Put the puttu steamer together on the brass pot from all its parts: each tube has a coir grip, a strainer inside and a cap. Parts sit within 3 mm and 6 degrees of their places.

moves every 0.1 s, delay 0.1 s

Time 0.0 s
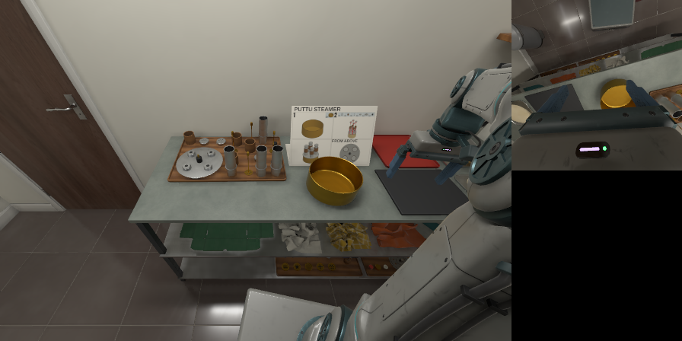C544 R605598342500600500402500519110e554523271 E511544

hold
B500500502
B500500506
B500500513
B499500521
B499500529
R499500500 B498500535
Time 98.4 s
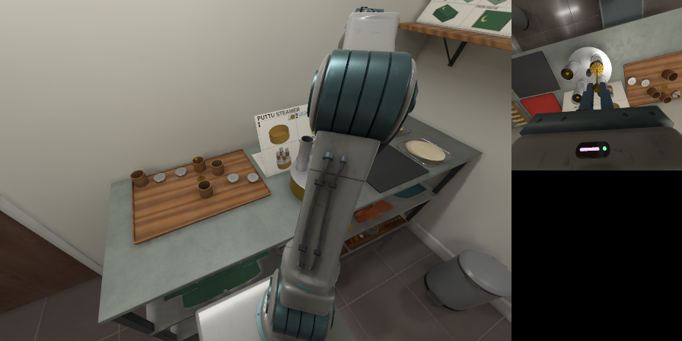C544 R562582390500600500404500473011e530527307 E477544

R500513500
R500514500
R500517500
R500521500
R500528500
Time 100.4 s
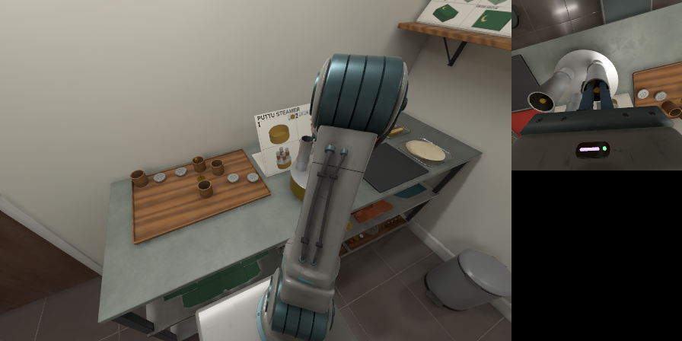C544 R563621390500600501404500473020e533530313 E477544

hold
R500499500
R500494500
R500485500
R498471500
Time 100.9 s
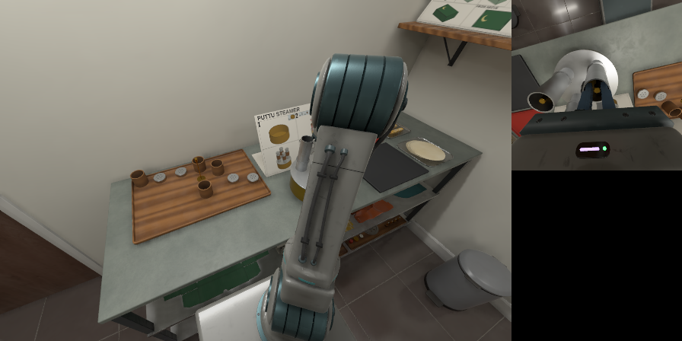C544 R562620390500600501404500473015e532529312 E477544

R493462501
R475470506
R457485510
R445501513
R443508513500500500503
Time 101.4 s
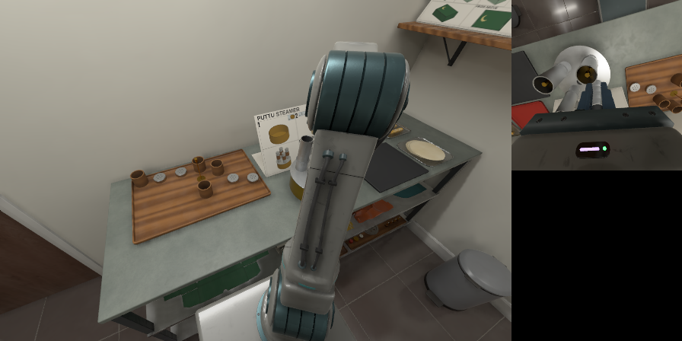C544 R554608392500600501404500473015e529528309 E477544

R443512513
R443513513500500501503
R443513513
R443512513500500500503
R443512513
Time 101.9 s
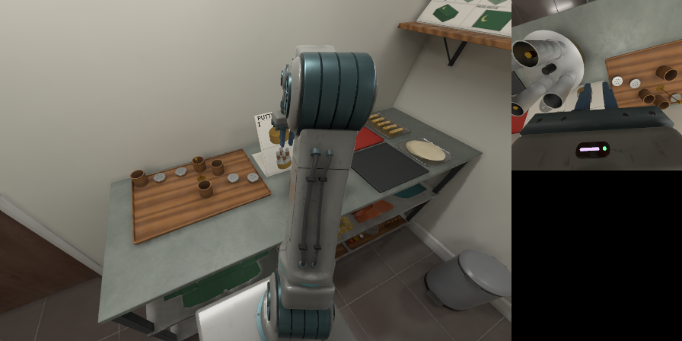C544 R525613398499600500404499473021e522529313 E477544

R442512513500500500503
R443513513
R444513513500500501503
R443512513
R443512513501500500503
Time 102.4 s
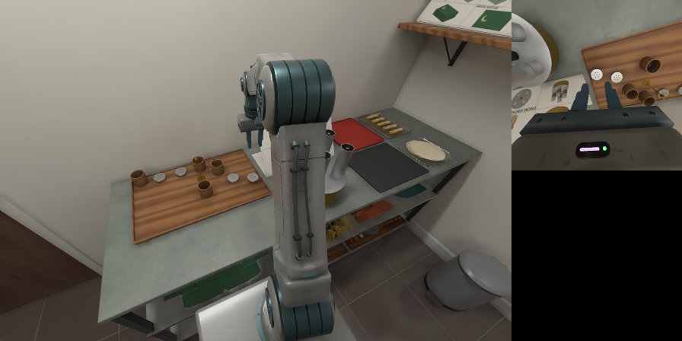C544 R496619405500600500404500474030e514534322 E477544

R443512513
R443512513
R443512513
R443513514
R443513513
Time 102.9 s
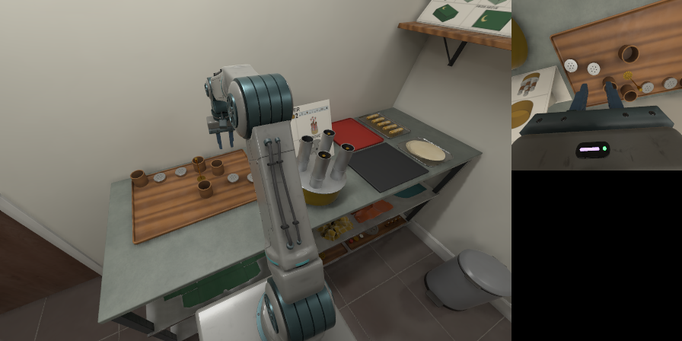C544 R468625411500600500404500474033e501543332 E477544

R443513513
R445514512
R449516512
R461522509
R475526506
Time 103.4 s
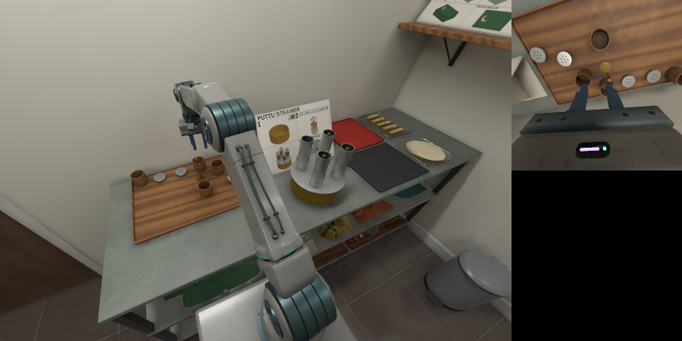C544 R440632417500600500404500474033e486559342 E477544

R489522503
R497515501
R500507500
hold
hold
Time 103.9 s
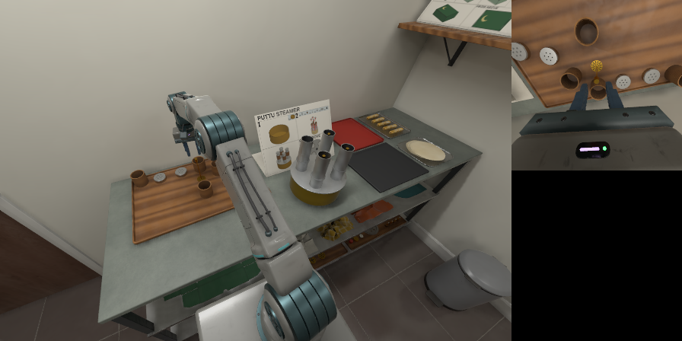C544 R434642419500600500404500474033e481566345 E477544

R501504500
R501510499
R501517499
R501521500
R501519500
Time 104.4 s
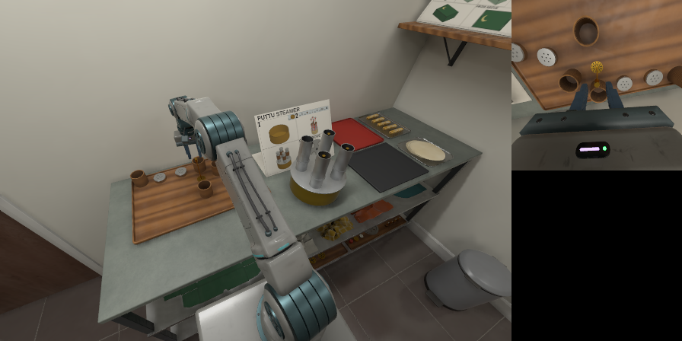C544 R434646419499600500404500474033e481566346 E477544

R501513500
R500506500
hold
hold
R500500499500500500467
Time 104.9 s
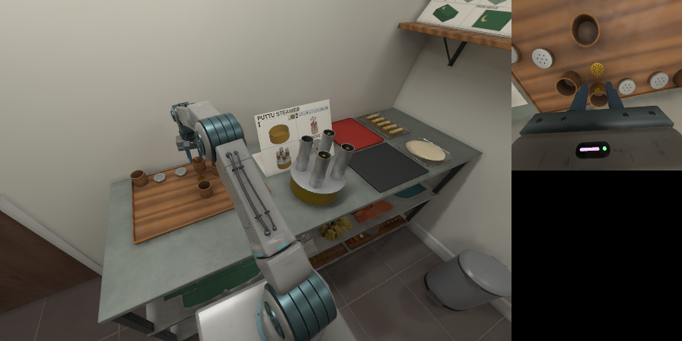C544 R434651419500600500404500474033e480568347 E477544

hold
R500500500
hold
R500499500
R500494500
R500486500
